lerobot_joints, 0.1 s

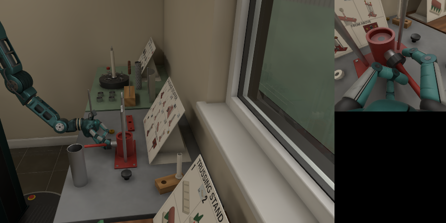R joints 5 10 37 154 -47 -34, 578 -42 72, 87 -31 -38, -47 -74 -47, 57, tips 0 29 107, 35 20 153, -35 20 153. Torso joints 845. Base. Camera 934 -1087 766, -8 89 -45, 100 9 1
{"j1.pos": 4.8, "j2.pos": 10.4, "j3.pos": 36.7, "j4.pos": 154.1, "j5.pos": -46.7, "j6.pos": -33.8, "grip.pos": 38, "thumb_x.pos": 0.0, "thumb_y.pos": 29.4, "thumb_z.pos": 106.5, "index_x.pos": 34.7, "index_y.pos": 20.0, "index_z.pos": 152.9, "middle_x.pos": -34.8, "middle_y.pos": 20.1, "middle_z.pos": 152.6, "t1.pos": 845.0, "forward.pos": 0.0, "left.pos": 0.0, "turn_left.pos": 0.0}

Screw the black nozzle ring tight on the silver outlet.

{"j1.pos": 4.8, "j2.pos": 10.3, "j3.pos": 36.8, "j4.pos": 154.1, "j5.pos": -46.6, "j6.pos": -33.8, "grip.pos": 32, "thumb_x.pos": 0.0, "thumb_y.pos": 29.1, "thumb_z.pos": 106.6, "index_x.pos": 27.8, "index_y.pos": 16.1, "index_z.pos": 152.9, "middle_x.pos": -29.0, "middle_y.pos": 16.2, "middle_z.pos": 152.6, "t1.pos": 845.0, "forward.pos": 0.0, "left.pos": 0.0, "turn_left.pos": 0.0}
